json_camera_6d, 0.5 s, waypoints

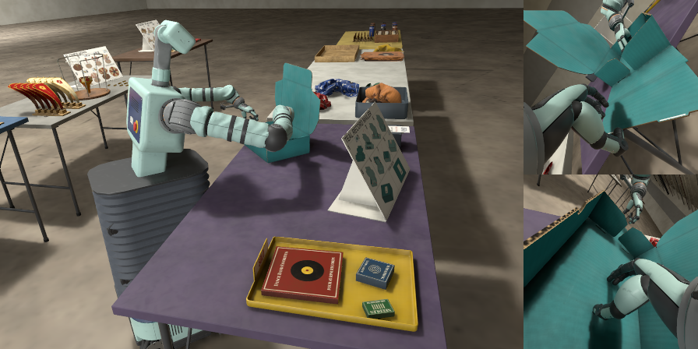R 71 -118 1833, 6 90 43, -14 -42 90, 48, tips 13 11 104, 18 70 106, 3 74 105. L -49 -255 2112, 31 92 23, -74 8 67, 28, tips 13 -11 91, 13 -67 91, 5 -37 63. Base. Camera 698, -6 -90 -43
{"right": {"position": [0.071, -0.118, 1.833], "rotation": [-0.988, 0.116, -0.099, -0.139, -0.423, 0.896], "gripper": 0.048, "thumb": [0.013, 0.011, 0.104], "index": [0.018, 0.070, 0.106], "middle": [0.003, 0.074, 0.105]}, "left": {"position": [-0.049, -0.255, 2.112], "rotation": [-0.597, 0.378, -0.707, -0.741, 0.076, 0.667], "gripper": 0.028, "thumb": [0.013, -0.011, 0.091], "index": [0.013, -0.067, 0.091], "middle": [0.005, -0.037, 0.063]}, "base": [0.000, 0.000, 0.000]}

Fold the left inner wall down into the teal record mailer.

{"right": {"position": [0.073, -0.109, 1.835], "rotation": [-0.988, 0.117, -0.099, -0.139, -0.414, 0.900], "gripper": 0.056, "thumb": [0.012, 0.005, 0.104], "index": [0.017, 0.073, 0.106], "middle": [0.003, 0.073, 0.106]}, "left": {"position": [-0.043, -0.234, 2.119], "rotation": [-0.598, 0.380, -0.706, -0.760, 0.011, 0.649], "gripper": 0.029, "thumb": [0.013, -0.011, 0.091], "index": [0.013, -0.067, 0.091], "middle": [0.005, -0.037, 0.063]}, "base": [0.000, 0.000, 0.000]}
